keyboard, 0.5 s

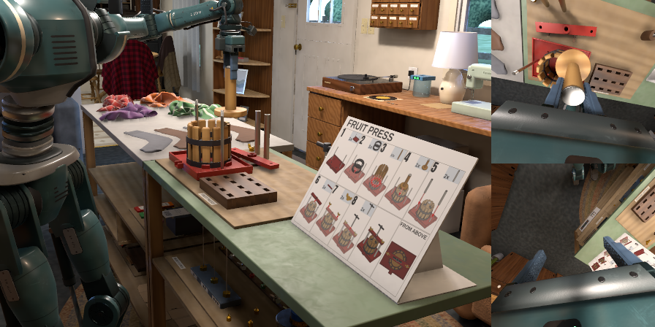R -192 -1 951, 0 100 0, 24 0 97, 110. L -44 199 1688, 1 100 0, 44 0 -90, 36. Base. Camera 519, 0 28 96, 100 -1 0

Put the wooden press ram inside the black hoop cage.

L> a60 f13 w28 x35
